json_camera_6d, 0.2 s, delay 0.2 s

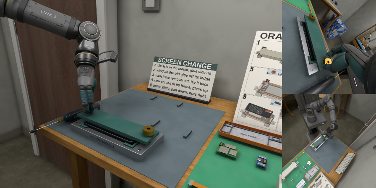R -145 37 566, -1 94 34, 2 34 -94, 16, tips 10 25 104, 21 50 104, 10 57 105. Base. Camera 286, 2 -94 -34
{"arm": {"position": [-0.145, 0.037, 0.566], "rotation": [1.000, 0.004, 0.028, 0.025, 0.342, -0.939], "gripper": 0.016, "thumb": [0.010, 0.025, 0.104], "index": [0.021, 0.050, 0.104], "middle": [0.010, 0.057, 0.105]}, "base": [0.000, 0.000, 0.000]}

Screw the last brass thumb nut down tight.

{"arm": {"position": [-0.147, 0.038, 0.564], "rotation": [0.997, 0.044, -0.059, -0.070, 0.337, -0.939], "gripper": 0.000, "thumb": [0.019, 0.056, 0.089], "index": [0.018, 0.037, 0.099], "middle": [0.004, 0.034, 0.095]}, "base": [0.000, 0.000, -0.001]}
